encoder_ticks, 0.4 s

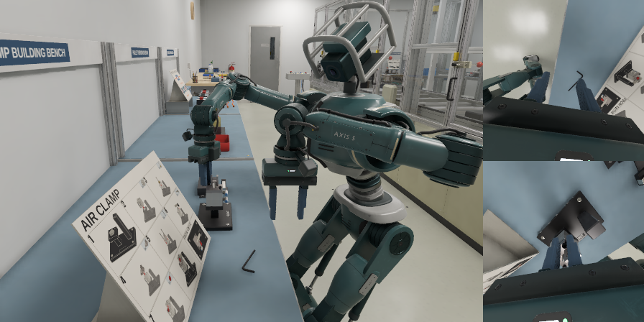R joints 112 11 -114 78 -64 77 105, 499 -21 129, -1 0 -100, -70 -71 0, 13. L joints 118 76 -104 114 101 -99 -64, 382 358 180, 1 0 -100, 98 -21 1, 50. Torso joints 337. Base. Camera 662 1001 517, -25 -92 -30, -97 26 0
3318,2169,755,2940,1319,2921,3238,13,3394,2909,868,3341,3202,916,1316,50,337,0,0,2048

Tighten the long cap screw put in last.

3281,2171,807,2922,1278,2958,2838,13,3394,2909,868,3341,3202,916,1316,50,337,0,0,2048
